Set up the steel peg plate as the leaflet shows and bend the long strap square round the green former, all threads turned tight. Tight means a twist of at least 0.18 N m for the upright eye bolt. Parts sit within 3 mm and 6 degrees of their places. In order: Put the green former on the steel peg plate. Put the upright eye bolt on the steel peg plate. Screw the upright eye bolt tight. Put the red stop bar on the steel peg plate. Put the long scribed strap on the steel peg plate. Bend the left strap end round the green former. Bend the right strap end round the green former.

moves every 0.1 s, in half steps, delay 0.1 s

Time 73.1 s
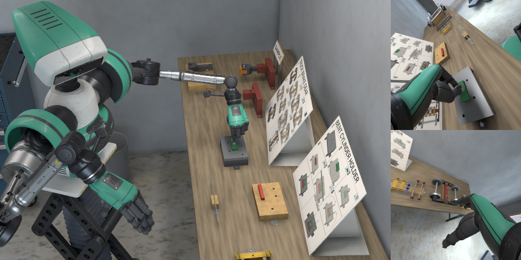C535 R456738496500600500594500467096t515488623i521606624m504606625r487607622l472604602e373749506 L528840714502600502487499599000t516460624i517451625m506455563r490457556l478458550e446778742

L496498499500494500500
hold
hold
hold
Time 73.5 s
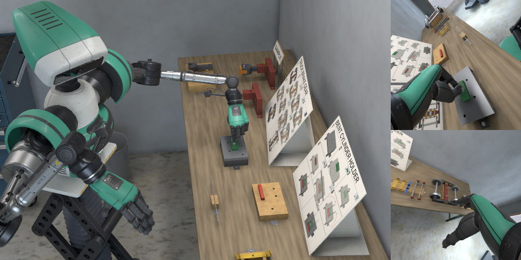C535 R456738496501600500594500467096t515488623i521606624m504606625r487607622l472604602e373749506 L528840714502600502488498599000t516460624i517451625m506455563r490457556l478458550e447779742

hold
L494496500500514500500
L492498499500526500500
L490498499500532500500
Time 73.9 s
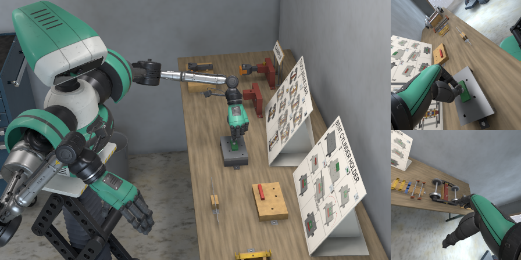C535 R456738496500600500594500467096t515488623i521606624m504606625r487607622l472604602e373749506 L528840714502600502491498600000t516460624i517451625m506455563r490457556l478458550e447779742

L487498500499530502500
L487498500499520502500
Li509540471
hold
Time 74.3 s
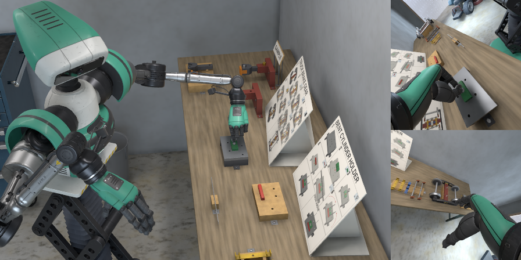C535 R457738496500600500594500467096t515488623i521606624m504606625r487607622l472604602e373749506 L529840714502600502508498600000t519461624i517451625m506455563r490457556l478458550e451779739

L496496501500500500500
hold
L494496500t500460475
hold
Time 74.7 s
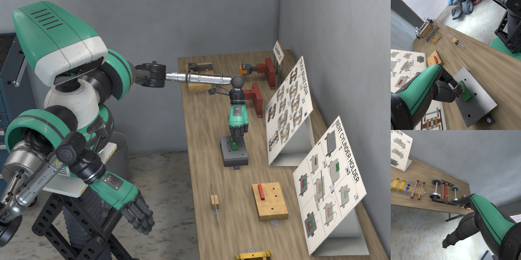C535 R456738496500600500594500467096t515488623i521606624m504606625r487607622l472604602e373749506 L529840714502600502508498600000t520460624i517451625m506455563r490457556l478458550e452779739

hold
Lt499478490i505523488
Lt500495498i501505498
Lt500501500i500499500
